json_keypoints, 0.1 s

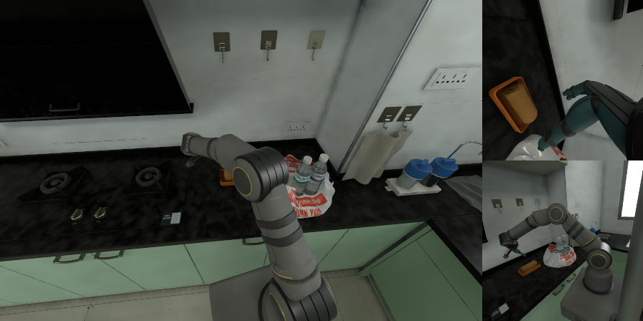R 592 43 192, -10 -56 -82, 98 -18 0, 81, tips 12 -10 103, 18 89 104, 3 90 106. Base. Head -16 44. Camera 19 136 728, 69 -20 -69, -28 -96 0
{"arm": {"points": [604.9, 110.1, 290.3, 542.9, 51.7, 191.9, 641.8, 33.3, 192.0], "thumb": [12.4, -10.1, 103.3], "index": [17.9, 89.2, 104.2], "middle": [3.4, 89.9, 105.6]}, "base": [0.0, 0.0, 0.000], "head": [-0.281, 0.768]}

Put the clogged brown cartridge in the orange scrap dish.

{"done": true}
